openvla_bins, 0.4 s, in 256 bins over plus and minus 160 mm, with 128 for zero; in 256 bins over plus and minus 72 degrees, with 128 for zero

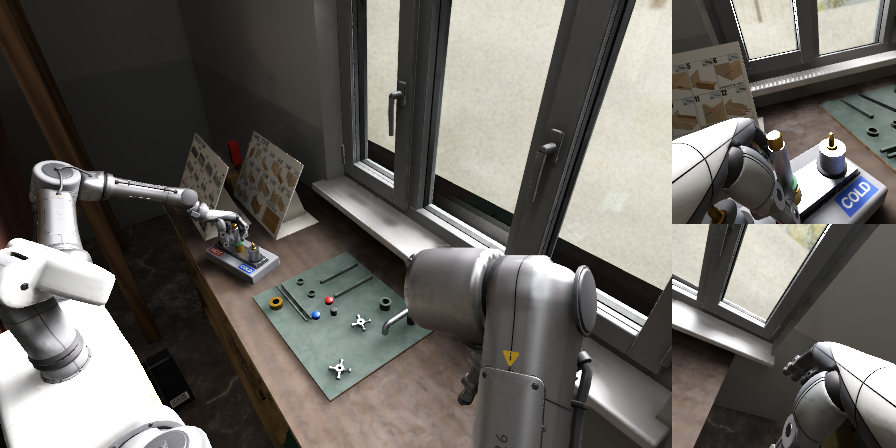R 218 196 513, 5 82 58, 96 -20 20, 104, tips 9 -10 133, 25 112 135, 7 113 135, -11 113 131. L -338 64 1381, 35 89 28, -77 45 -45, 10, tips 17 -32 123, 18 -69 124, 7 -49 68, -11 -46 60. Base. Camera 1690, -5 -82 -57

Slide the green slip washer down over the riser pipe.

128 128 128 128 128 128 255 128 128 128 128 128 128 128 128 128 128 128 128 128 128 128 128 128 128 39 127 133 128 127 123 128 128 129 132 128 128 131 128 128 128
